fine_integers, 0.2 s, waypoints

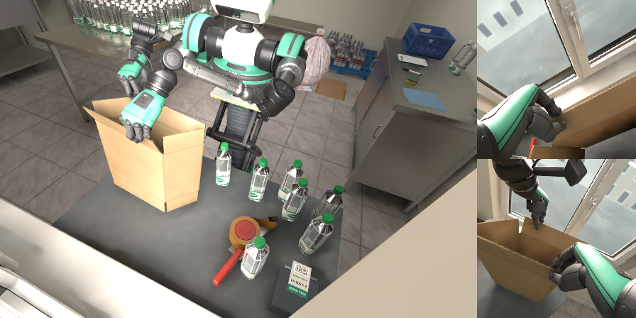R 487 -154 377, 15 25 -96, 99 -5 14, 0, tips 16 41 124, 25 53 125, 5 53 125, -10 42 56, -22 41 51. L 647 -48 379, 12 -18 -98, -99 0 -12, 0, tips 16 -25 123, 21 -40 122, 5 -39 122, -10 -43 56, -22 -42 51. Base. Camera 971 354 792, -66 -22 -72, -40 91 8
48721,-15358,37658,-21799,-21165,-4350,0,1583,4072,12377,2531,5261,12549,495,5325,12462,-1028,4243,5607,-2167,4150,5132,64724,-4827,37869,21706,-21879,3319,0,1646,-2463,12347,2104,-3972,12161,524,-3929,12169,-1045,-4287,5611,-2192,-4178,5108,0,0,0

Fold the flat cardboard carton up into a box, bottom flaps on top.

46630,-17144,39020,-21725,-21178,-4327,0,2012,7504,10445,1831,3065,11450,503,3714,11533,-1051,4277,5585,-2126,4145,5128,64331,-2503,38442,22241,-21976,4052,0,1642,-5440,11338,1503,-2469,11160,322,-2616,10957,-1067,-4317,5598,-2124,-4098,5163,14,3,-1
